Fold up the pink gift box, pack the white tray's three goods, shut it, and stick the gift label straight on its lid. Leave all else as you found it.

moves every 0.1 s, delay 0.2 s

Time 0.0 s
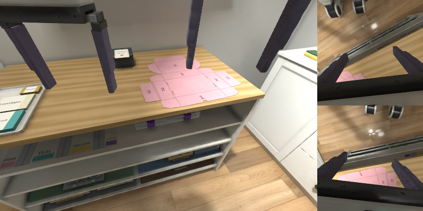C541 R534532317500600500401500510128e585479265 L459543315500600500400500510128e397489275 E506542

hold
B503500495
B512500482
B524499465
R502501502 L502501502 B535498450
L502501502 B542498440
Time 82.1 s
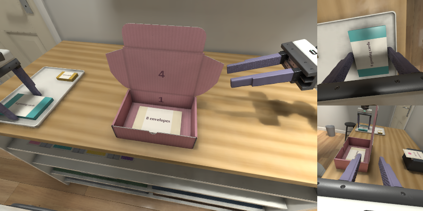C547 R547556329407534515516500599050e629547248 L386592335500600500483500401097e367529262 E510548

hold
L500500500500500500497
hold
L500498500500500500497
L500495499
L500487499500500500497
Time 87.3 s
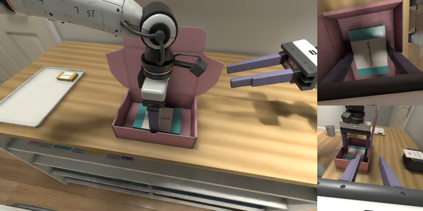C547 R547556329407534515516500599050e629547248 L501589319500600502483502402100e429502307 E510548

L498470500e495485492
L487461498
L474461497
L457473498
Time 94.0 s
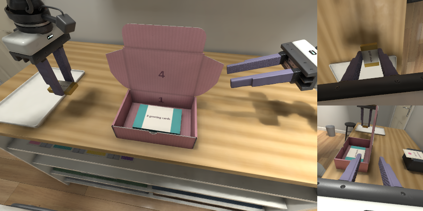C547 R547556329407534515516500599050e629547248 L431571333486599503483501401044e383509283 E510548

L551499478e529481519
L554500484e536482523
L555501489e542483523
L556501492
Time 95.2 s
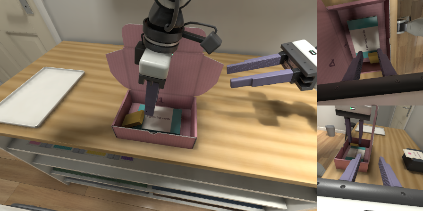C547 R547556329407535515516500599050e629547248 L497573317486599502483500402041e432494303 E510548

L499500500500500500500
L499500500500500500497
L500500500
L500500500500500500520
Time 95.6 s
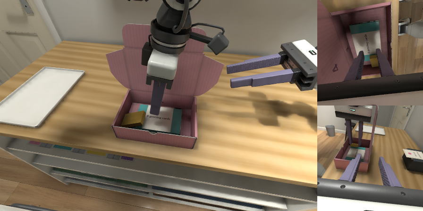C547 R547556329407534515516500599050e629547248 L499573317486599502483500401032e435494303 E510548

L496499501
L491498502
L489497502
L489497502
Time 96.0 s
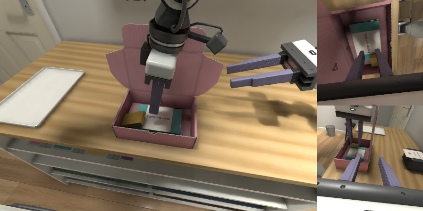C547 R547556329407534515516500599050e629547248 L498573318486599502483500401035e434494303 E510548

L493498501
hold
hold
L495501500499500496503
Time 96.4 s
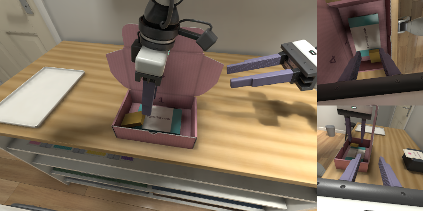C547 R547556329407534515516500599050e629547248 L494572318486599502483500401052e430494303 E510548

L489503499499500491500
L483505499498500487500
L481506499497499484500
L479507498497499483500
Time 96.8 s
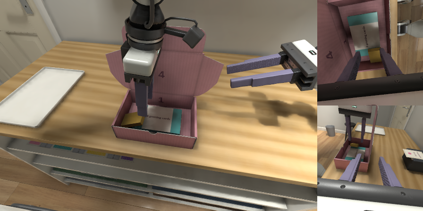C547 R547556329407534515516500599050e629547248 L491573318495600501483500402055e424496302 E510548

L479507498497500484500
L483509498497500484500
L487512498497499486500
L495514498498500492500
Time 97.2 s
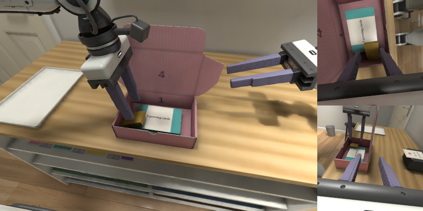C547 R547556329407534515516500599050e629547248 L482576317521598497483500401055e400505296 E510548

L503514498e498504500
L507515499500500500500
L507515499
L506512499
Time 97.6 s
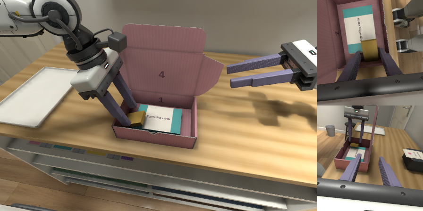C547 R547556329407534515516500599050e629547248 L481582316531595495484500401055e390513292 E510548

L504508499
L502505500
hold
hold
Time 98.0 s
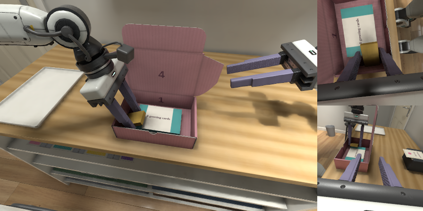C547 R547556329407534515516500599050e629547248 L483587316531595495484500401055e392514294 E510548

hold
L500499500500500500497
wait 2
L500500500500500500497
hold
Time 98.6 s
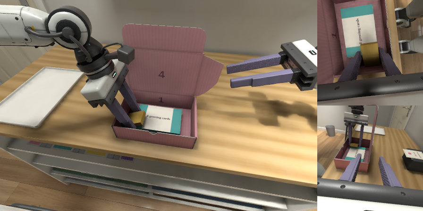C547 R547556329407534515516500599050e629547248 L483587316531595495484500401052e392514294 E510548

L500500500500500500497
hold
L500500500500500500497
hold
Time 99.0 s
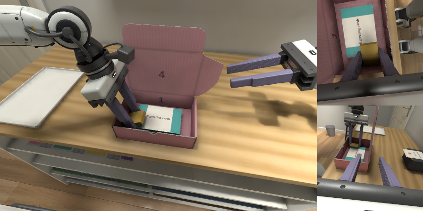C547 R547556329407534515516500599050e629547248 L483587316531595495484500401046e392514294 E510548

L500500500500500500497
hold
L500500500500500500497
L501498500500500503497
L503495500501500507497
L507492500502500512500
L510491501503500516497
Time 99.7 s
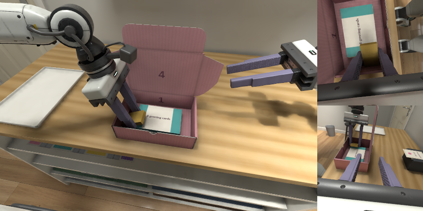C547 R547556329407535515516500599050e629547248 L483586316528596495484500401044e393513295 E510548

L516492502503500518500
L521495503503501518500e562475516
L524498504503501516500
L524501504503500514500
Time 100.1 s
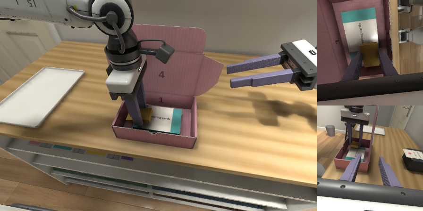C547 R547556329407535515516500599050e629547248 L489583317504600499484500401044e410504302 E510548

L521504503502500509500
L515506502
L508507502
L503506501
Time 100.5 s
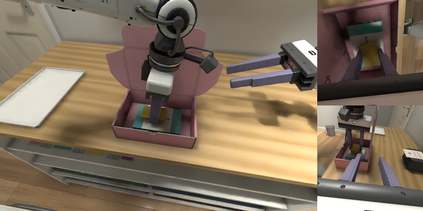C547 R547556329407535515516500599050e629547248 L499584318486599502483500401044e434499306 E510548

L502504500
hold
hold
hold
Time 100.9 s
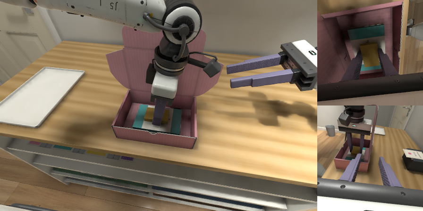C547 R547556329407534515516500599050e629547248 L500586319486599502483500401044e437500307 E510548

L500500500500500500510
hold
hold
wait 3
L500492500
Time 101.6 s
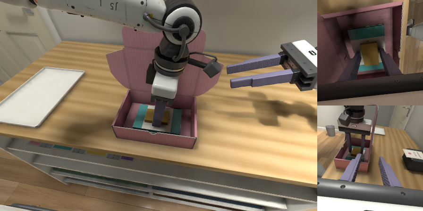C547 R547556329407534515516500599050e629547248 L500586319487599502483500401054e437500307 E510548

L500477500
L491467497500500498500
L474466493499500494500
L459473490498500491500e436494482
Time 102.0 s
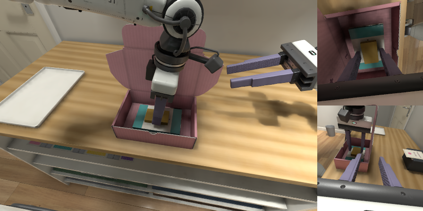C547 R547556329407534515516500599050e629547248 L500581319487599502483500401054e437499306 E510548

L450482488497500488500e425505476
L447488490497500486500e419519471
L446491497497500484500e420531464
L447493505496500482500e428540458
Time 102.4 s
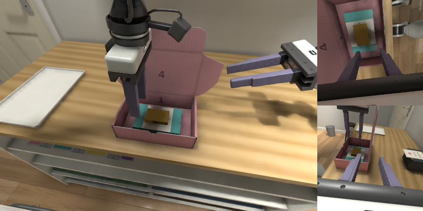C547 R547556329407534515516500599050e629547248 L484569315500600500483500401054e411496298 E510548

L448493511495500480500e440545455
R494500501 L455493517495500477500e455541457
R483500503 L466492522494500472500
R476500504 L479491526494500469500
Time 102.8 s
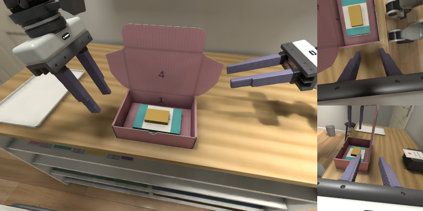C547 R547556329407534515516500599050e629547248 L464566315524597496483500401054e379513280 E510548

R475500505 L491490528495500467500
R475500505 L501488531495500467500
R475500504 L504487535495500467500
R475501504 L509489542496500472500
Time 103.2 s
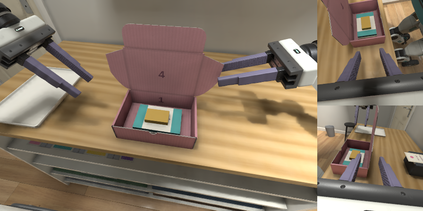C547 R538556331407535515516500599050e627548252 L451561327568572488483500401054e371526270 E510548

R474500504 L516492549497500480500
R475500505 L521496549499500489500e533499544
R475500505500501500500 L520498541500499496500
R481500503 L514498526
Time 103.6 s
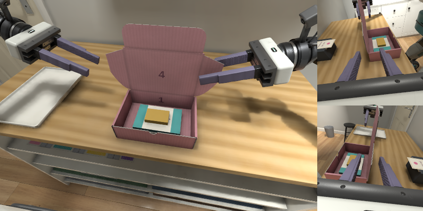C547 R527556333407535515516500599050e623548258 L455557345591537484482500402054e378529283 E510548

R491500501 L507499511
R498500500
hold
hold
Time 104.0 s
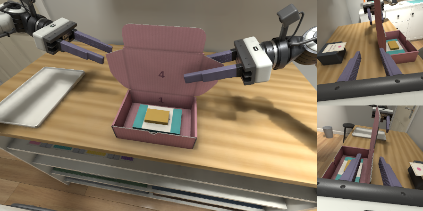C547 R519556334408535516517500599050e621548261 L461556357593534484483500402054e388529294 E510548

R500500500501500500460 L509500499500500500496
R500499501501500500460 L519500497
R500499501500500500460 L523500496
L520500496
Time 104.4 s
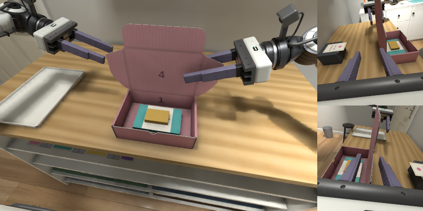C547 R519556334408535516517499599050e621548261 L462556357593534484483500401054e388528294 E510548

R500499500500500500460 L514500496
R500499501500500500475 L508500494
L503500487
L500500479
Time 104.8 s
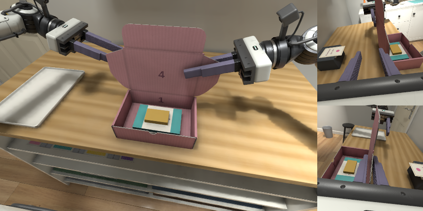C547 R519556335408535516517499599010e620548262 L471556355593534484483500401050e388528294 E510548

L502500477
L507500478e488496485
L514500479
L519500480
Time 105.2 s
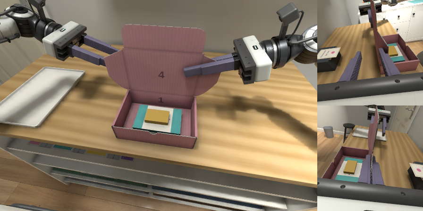C547 R519556334407535515516499599002e620548262 L472556349593534485484501401049e382529288 E510548

L521500487
L521500496
L520500503500500500500
L516500507
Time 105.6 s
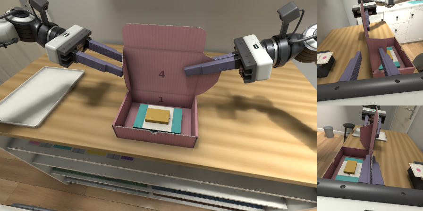C547 R519555335407535515516499599001e620548262 L479556340593534485483501401050e380527285 E510548

L510500506
hold
hold
hold
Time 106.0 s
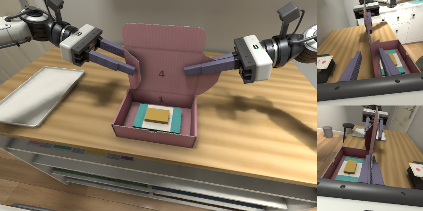C547 R519555335408535516517499599001e620548262 L486556342593534484483500401050e383527289 E510548

hold
L500500499500500500460
L501500497500500500460
L501500497500500500460
L501500497
